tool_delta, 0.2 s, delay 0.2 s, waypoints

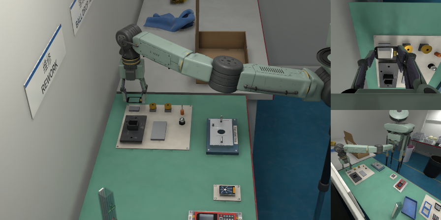R -152 994 1473, -1 100 0, 100 1 -8, 56. Base. Camera 1059, -2 58 81, 100 4 0

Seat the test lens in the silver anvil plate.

R484534479500500500498 B499500500
